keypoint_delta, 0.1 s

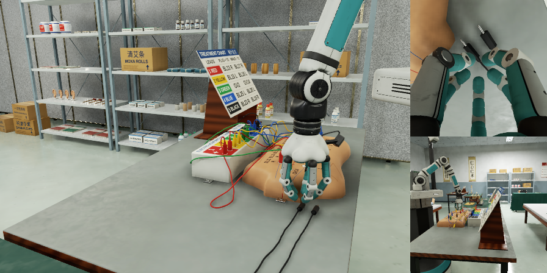R 225 345 722, 0 100 0, -52 0 -85, 26, tips 0 -21 147, 20 -7 147, 12 17 147, -12 17 147, -20 -6 147. Base. Camera 395, 0 27 96, 100 1 0

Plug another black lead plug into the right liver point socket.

R500500500502500504498500496t500494499i500500500m500500500r500501499l499499500 B500500500
